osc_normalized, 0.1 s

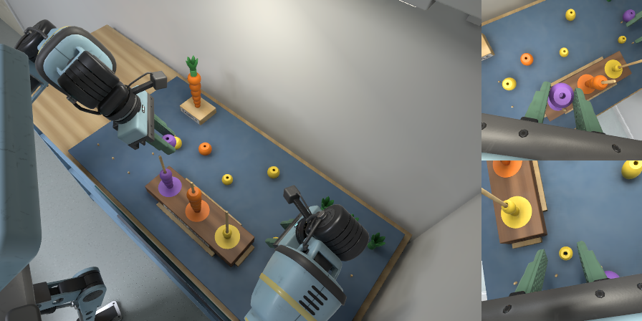R 659 -165 82, -17 43 -88, 94 35 -1, 44. L 516 89 215, 44 -16 -88, -33 -95 1, 33. Base. Camera 449 -342 774, 27 47 -84, 88 -47 3

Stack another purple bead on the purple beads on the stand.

[0.000, -0.001, -0.032, 0.000, 0.000, 0.007, 0.19, -0.042, -0.011, -0.009, 0.000, 0.000, 0.000, 0.43, 0.000, 0.000, 0.000]
